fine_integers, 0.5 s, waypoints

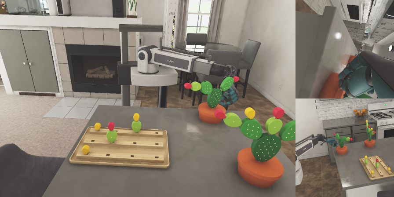R 582 340 53, 36 -77 -53, 89 45 -4, 0, tips 16 43 121, 24 54 121, 7 52 122, -8 30 70, -18 31 63. Base. Camera 1416 -187 507, -89 12 -43, 13 99 2
58212,33957,5349,11371,18912,-6879,0,1560,4268,12076,2375,5355,12083,666,5156,12243,-783,2981,7025,-1755,3072,6309,0,0,0

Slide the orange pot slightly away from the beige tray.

59365,34153,5065,11353,18941,-6822,0,1555,4460,11998,2331,5263,12084,631,5063,12216,-883,2975,6991,-1704,3112,6417,-2,-12,0
